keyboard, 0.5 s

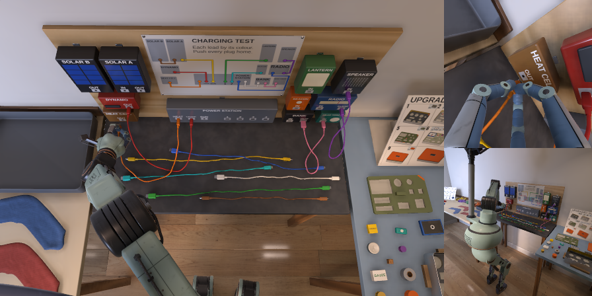R -365 1031 458, -3 56 83, 86 -41 31, 2, tips 0 -13 146, 2 1 142, -11 6 146. Base. Camera 1877, 1 94 35, 100 -1 0

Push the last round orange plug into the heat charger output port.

> f3 w8 e2 x2 thumb 0 -2 1 index 3 2 2 middle -1 1 1
